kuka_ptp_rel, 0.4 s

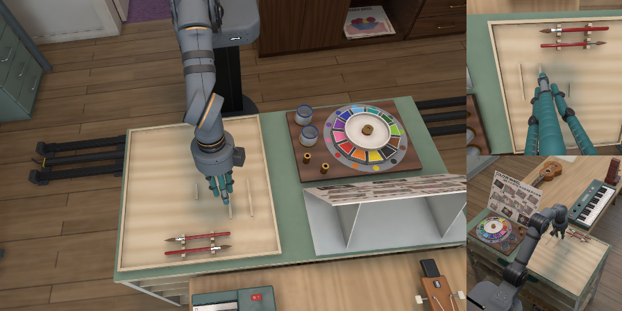R joints -3 3 42 79 -12 55 -56, 715 18 80, 21 3 -98, 63 -76 12, 29. Torso joints 688. Base. Camera 1062 65 880, -50 -1 -87, 9 99 -7

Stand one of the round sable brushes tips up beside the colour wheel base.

PTP_REL {A1 4.85, A2 0.51, A3 13.27, A4 -23.23, A5 -2.57, A6 8.94, A7 -0.87}
GRIP(25.8)
